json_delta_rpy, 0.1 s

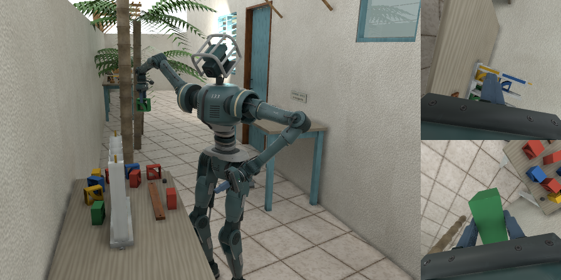R 42 -732 472, -2 1 -100, 84 54 -1, 48. L 402 345 230, 91 -24 -34, 33 -9 94, 0. Base. Camera 1431 1316 865, -68 -68 -27, -70 71 0

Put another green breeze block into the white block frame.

{"right": {"position": {"x": 11.7, "y": 4.7, "z": -9.2}, "rotation": {"roll": 0.2, "pitch": 0.0, "yaw": 8.0}, "grip": 0.34}}
